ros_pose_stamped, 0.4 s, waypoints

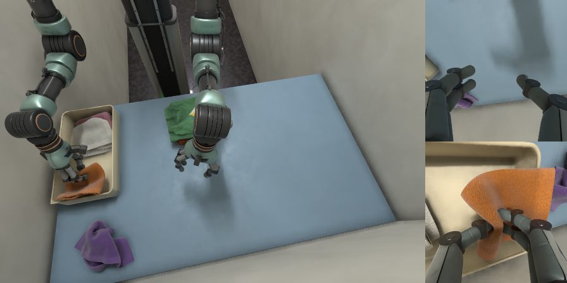R 523 -242 85, 33 6 -94, 94 10 33, 2, tips 0 -10 144, 12 9 145, -12 10 145. L 555 152 157, 17 -24 -96, 39 91 -16, 61, tips 0 39 146, 12 -38 147, -12 -38 147. Base. Camera 728 195 760, -40 3 -92, 7 100 0
right_pose: {position: {x: 0.5225, y: -0.2417, z: 0.0845}, orientation: {x: 0.656, y: 0.735, z: 0.132, w: 0.106}}
right_gripper: {position: 0.0022}
right_thumb: {thumb_x: 0.0000, thumb_y: -0.0095, thumb_z: 0.1435}
right_index: {index_x: 0.0115, index_y: 0.0094, index_z: 0.1455}
right_middle: {middle_x: -0.0115, middle_y: 0.0102, middle_z: 0.1449}
left_pose: {position: {x: 0.5553, y: 0.1524, z: 0.1570}, orientation: {x: 0.188, y: 0.971, z: -0.102, w: 0.107}}
left_gripper: {position: 0.0606}
left_thumb: {thumb_x: 0.0000, thumb_y: 0.0394, thumb_z: 0.1459}
left_index: {index_x: 0.0115, index_y: -0.0384, index_z: 0.1467}
left_middle: {middle_x: -0.0115, middle_y: -0.0383, middle_z: 0.1469}
base: {forward: 0.0000, left: 0.0000, turn_left: 0.000}

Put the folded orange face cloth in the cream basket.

right_pose: {position: {x: 0.4994, y: -0.2403, z: 0.0673}, orientation: {x: 0.658, y: 0.737, z: 0.122, w: 0.096}}
right_gripper: {position: 0.0001}
right_thumb: {thumb_x: 0.0000, thumb_y: 0.0143, thumb_z: 0.1292}
right_index: {index_x: 0.0115, index_y: -0.0112, index_z: 0.1348}
right_middle: {middle_x: -0.0115, middle_y: -0.0076, middle_z: 0.1353}
left_pose: {position: {x: 0.5554, y: 0.1526, z: 0.1569}, orientation: {x: 0.188, y: 0.971, z: -0.102, w: 0.107}}
left_gripper: {position: 0.0608}
left_thumb: {thumb_x: 0.0000, thumb_y: 0.0396, thumb_z: 0.1459}
left_index: {index_x: 0.0115, index_y: -0.0383, index_z: 0.1467}
left_middle: {middle_x: -0.0115, middle_y: -0.0388, middle_z: 0.1470}
base: {forward: -0.0001, left: -0.0001, turn_left: 0.000}
